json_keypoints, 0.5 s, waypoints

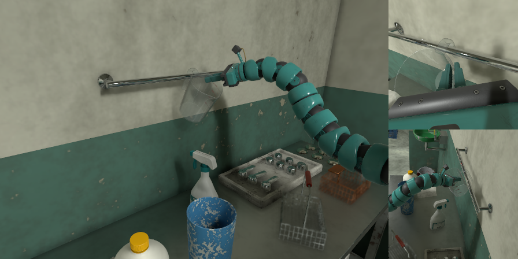R 927 -322 577, 94 25 -25, 31 -92 24, 7. Camera 322 465 728, 61 -71 -35, -76 -65 1
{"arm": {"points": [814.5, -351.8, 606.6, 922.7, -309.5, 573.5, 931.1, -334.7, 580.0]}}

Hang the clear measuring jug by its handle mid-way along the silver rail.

{"arm": {"points": [817.0, -352.8, 600.8, 925.7, -311.8, 568.3, 933.2, -334.3, 574.1]}}
